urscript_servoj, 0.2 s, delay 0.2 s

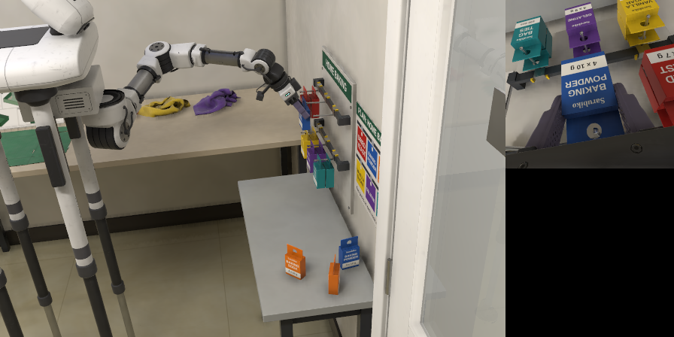R joints -67 108 90 97 -90 -58 -34, 860 144 363, 56 -2 -83, 2 100 -1, 55. Torso joints 677. Base. Camera 506 -1520 1093, 9 87 -48, 99 -14 -7
servoj([-1.1664, 1.8909, 1.5705, 1.6997, -1.5685, -1.0141, -0.6017])
rq_move(127)
set_torso([0.677])
set_base([0.000, 0.000, 0.0000])

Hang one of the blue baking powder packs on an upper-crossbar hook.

servoj([-1.0591, 1.8480, 1.5818, 1.5412, -1.5612, -1.0360, -0.5365])
rq_move(134)
